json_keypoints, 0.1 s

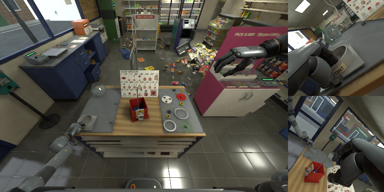R 518 -360 574, 9 39 -92, 18 90 40, 33, tips 17 22 124, 26 71 125, 6 71 125, -13 40 67. L 503 523 34, 41 0 -91, -91 1 -41, 15, tips 17 -31 123, 25 -63 124, 6 -62 125, -13 -40 67. Base. Head 0 46. Camera 131 0 812, 70 0 -72, 0 -100 0
{"right": {"points": [507.7, -406.7, 683.9, 513.3, -383.6, 563.3, 522.5, -336.4, 584.3], "thumb": [16.7, 22.0, 123.9], "index": [25.7, 71.3, 125.0], "middle": [5.6, 70.8, 124.9], "ring": [-13.1, 39.8, 67.0]}, "left": {"points": [453.0, 522.2, 143.7, 486.7, 522.6, 27.1, 518.9, 522.4, 41.8], "thumb": [16.9, -30.6, 123.3], "index": [25.0, -63.5, 124.4], "middle": [5.6, -61.6, 124.6], "ring": [-13.1, -40.1, 67.2]}, "base": [0.0, 0.0, 0.000], "head": [0.000, 0.802]}

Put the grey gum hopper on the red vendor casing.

{"right": {"points": [507.3, -407.0, 683.9, 512.9, -383.9, 563.4, 522.2, -336.6, 584.4], "thumb": [16.5, 21.5, 123.6], "index": [25.9, 71.8, 124.8], "middle": [5.6, 70.6, 124.8], "ring": [-13.1, 39.8, 67.5]}, "left": {"points": [452.8, 522.2, 143.8, 489.5, 522.7, 28.6, 515.7, 522.5, 40.6], "thumb": [16.9, -33.0, 123.3], "index": [25.0, -59.5, 124.4], "middle": [5.6, -56.6, 124.6], "ring": [-13.1, -40.1, 67.3]}}
